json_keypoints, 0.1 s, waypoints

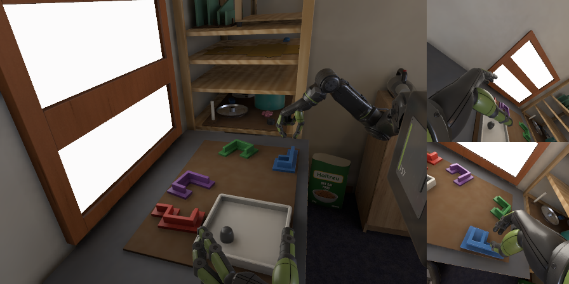R 354 -377 123, 0 17 -99, 99 -17 -3, 22, tips 15 28 124, 24 65 125, 6 66 125, -10 40 66, -22 39 59. L 378 281 284, 36 -93 -4, -93 -36 -8, 96, tips 15 12 123, 21 -106 124, 4 -106 125, -13 -107 122, -28 -104 102. Base. Camera 321 544 570, 30 -84 -46, -95 -31 -6
{"right": {"points": [353.7, -397.2, 241.5, 332.7, -373.5, 123.8, 374.5, -380.7, 122.6], "thumb": [15.3, 28.4, 123.8], "index": [23.5, 65.4, 125.1], "middle": [5.9, 66.2, 124.8], "ring": [-9.6, 40.3, 65.6], "little": [-21.6, 39.1, 59.4]}, "left": {"points": [334.7, 393.1, 289.0, 324.0, 260.6, 279.5, 432.0, 302.0, 288.5], "thumb": [15.0, 12.0, 123.1], "index": [21.1, -105.7, 124.2], "middle": [4.0, -106.2, 125.3], "ring": [-12.6, -106.9, 121.5], "little": [-28.2, -104.4, 102.2]}, "base": [0.0, 0.0, 0.000]}

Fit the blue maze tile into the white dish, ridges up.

{"right": {"points": [338.6, -385.0, 217.4, 316.1, -380.7, 97.5, 360.9, -383.2, 97.4], "thumb": [15.4, 26.3, 124.0], "index": [23.3, 66.9, 125.0], "middle": [5.9, 66.6, 125.0], "ring": [-9.7, 40.3, 66.4], "little": [-20.8, 38.7, 59.5]}, "left": {"points": [335.3, 394.1, 288.5, 324.6, 261.6, 279.0, 432.6, 303.1, 288.0]}, "base": [-0.1, -0.1, 0.000]}
